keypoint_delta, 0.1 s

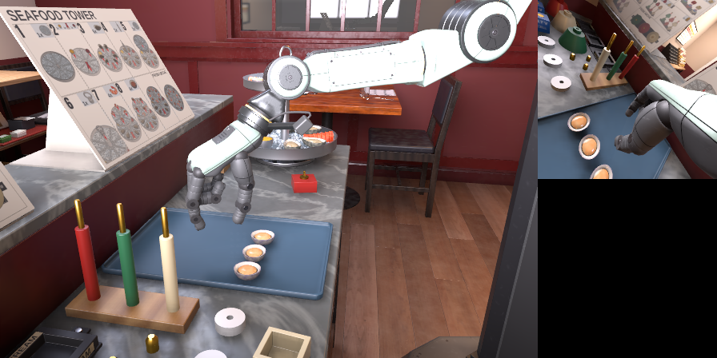R -86 326 661, -3 100 -1, -93 -3 -37, 29, tips 19 23 149, 20 90 150, 8 52 89, -13 49 80. Base. Camera 404, 0 36 93, 100 0 0

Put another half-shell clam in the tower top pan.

R515507497495500498503500502t500500500i500500500m500500500r500500500 B500500500
